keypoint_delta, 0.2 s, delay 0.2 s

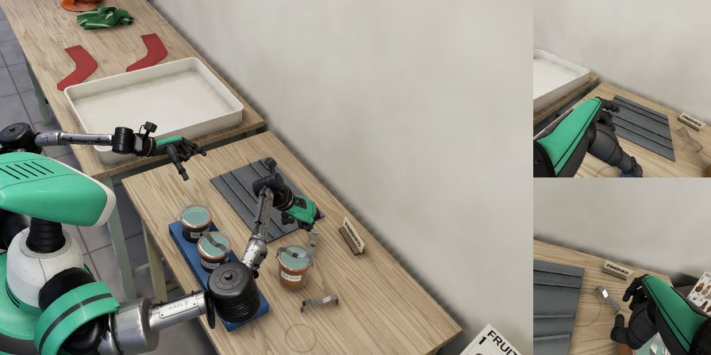R 144 1054 959, -3 99 12, 99 2 12, 15, tips 17 26 106, 17 68 108, 7 44 74, -10 40 66, -21 39 60. L -166 988 1124, 72 63 -28, -37 0 -93, 71, tips 15 12 123, 15 -105 123, 6 -44 74, -9 -40 66, -21 -39 60. Base. Camera 1186, 3 68 74, 100 -5 0

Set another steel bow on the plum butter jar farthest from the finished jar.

R542563516509501510517500489t500500500i500500500m500500500r500500500l500500500 L500500500502499504499499496t500500500m500500500l500500500 B500500500
